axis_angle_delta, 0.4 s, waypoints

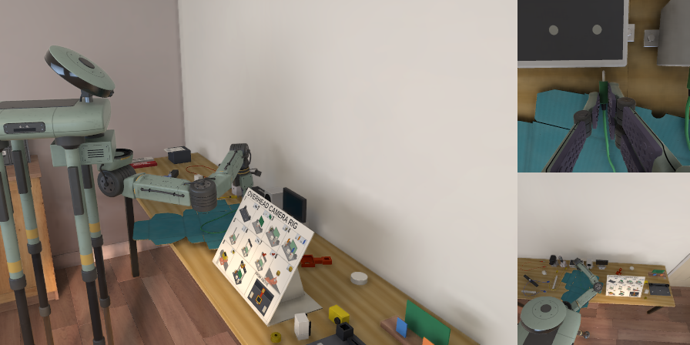R 753 108 46, 13 3 -99, 22 -97 0, 10. Base. Camera 363 -1717 796, 22 92 -31, 97 -24 0

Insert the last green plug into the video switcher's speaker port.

position: 1.1 0.3 -0.1; rotation: -0.46 0.42 0.78 0.1; gripper: 0.0
base: 0.0 0.0 0.0
